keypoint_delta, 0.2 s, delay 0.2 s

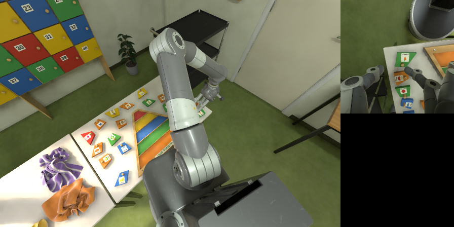R 258 825 602, 0 100 0, -83 0 -56, 53, tips 0 -48 176, 30 125 157, 0 29 178, -30 125 157. Base. Camera 945, 0 85 53, 100 0 0

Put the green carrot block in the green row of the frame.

R467539505483500492518501511t500519500i500499500m500497500r500499500 B500500500
